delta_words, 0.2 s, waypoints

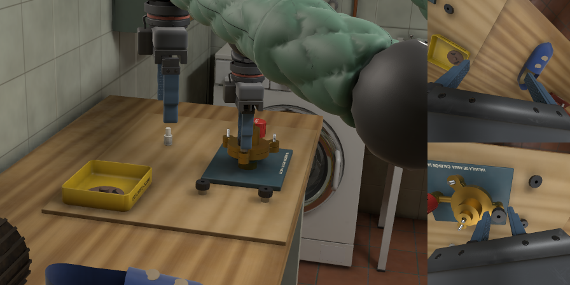R 77 453 1318, 0 100 0, 10 0 -100, 34. L -60 305 1045, 0 100 0, 14 0 -99, 110. Camera 553, 1 33 94, 100 -4 0

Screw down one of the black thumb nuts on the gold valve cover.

R right 1 down 1 away 1 ccw 30 L away 1 tipaway 0
